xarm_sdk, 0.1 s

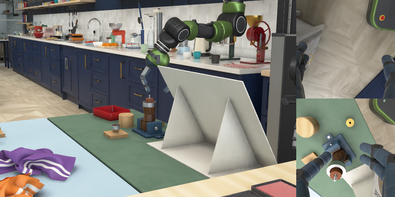R 517 -332 957, 1 0 -100, -63 77 -1, 50, tips 0 -34 145, 12 33 147, -12 33 146. L 477 221 849, 0 0 -100, -100 0 0, 126, tips 0 75 145, 12 -74 147, -12 -74 147. Base. Camera 1747 592 1204, -77 -61 -18, -62 79 0
right.set_servo_cartesian([517.5, -331.7, 956.5, -179.6, 0.1, -140.7])
right.set_gripper_position(336)
right.move_thumb(0.0, -34.3, 145.0)
right.move_index(11.5, 32.9, 146.9)
right.move_middle(-11.5, 32.5, 146.4)
left.set_servo_cartesian([476.9, 221.1, 849.3, 179.9, 0.0, -90.0])
left.set_gripper_position(850)
left.move_thumb(0.0, 75.2, 145.4)
left.move_index(11.5, -74.1, 146.5)
left.move_middle(-11.5, -74.1, 146.5)
base.move(0.0, 0.0, 0.0)

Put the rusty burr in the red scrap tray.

right.set_servo_cartesian([565.0, -319.5, 980.7, -180.2, 0.1, -141.7])
right.set_gripper_position(339)
right.move_index(11.5, 33.6, 146.7)
right.move_middle(-11.5, 32.4, 146.2)
left.set_servo_cartesian([477.1, 221.0, 849.2, 180.0, 0.0, -90.0])
base.move(0.0, -0.1, 0.0)
